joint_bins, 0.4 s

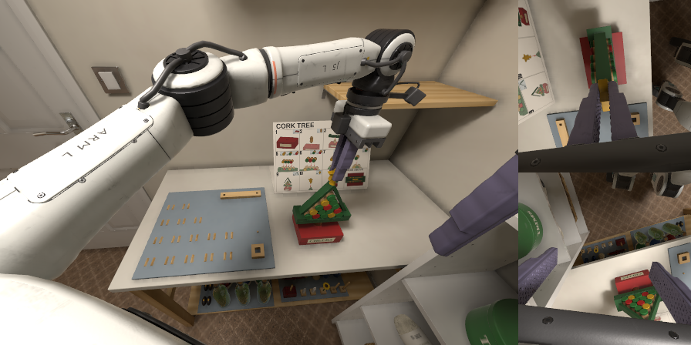R joints 136 51 -95 118 -50 103 -110, 310 -200 384, 0 0 -100, 0 100 0, 128. L joints 106 -6 -95 47 -74 96 -11, 536 -42 271, 0 0 -100, -90 -43 0, 12. Torso joints 370. Base. Head 20 41. Camera 149 29 567, 71 26 -66, 35 -94 0

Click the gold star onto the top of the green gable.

128 128 128 128 128 128 128 255 126 129 127 130 127 126 129 63 128 128 128 128 128 128
